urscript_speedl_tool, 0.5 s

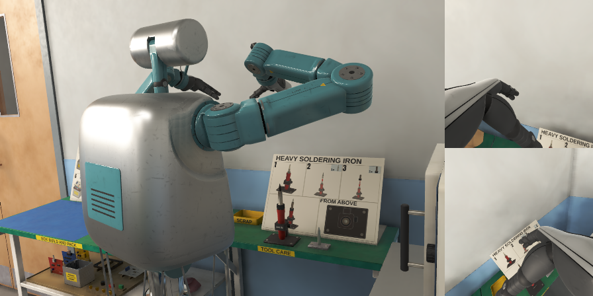R 147 88 1354, -30 56 77, 95 28 16, 96, tips 15 -12 123, 21 106 124, 4 106 125. L -27 71 1594, 82 58 -3, -4 1 -100, 96, tips 15 12 123, 21 -106 124, 4 -106 125. Base. Camera 586, -1 17 99, 100 7 0

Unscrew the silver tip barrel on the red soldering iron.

speedl(in_tool([-0.082, 0.034, 0.061, 0.00, 0.00, 0.00]), a=5) # right
rq_move(0) # right
set_thumb([0.000, 0.000, 0.000]) # right
set_index([0.000, 0.000, 0.000]) # right
set_middle([0.000, 0.000, 0.000]) # right
speedl(in_tool([-0.087, -0.002, 0.065, 0.00, 0.00, 0.00]), a=5) # left
rq_move(0) # left
set_thumb([0.000, 0.000, 0.000]) # left
set_index([0.000, 0.000, 0.000]) # left
set_middle([0.000, 0.000, 0.000]) # left
set_base([0.000, 0.000, 0.000])
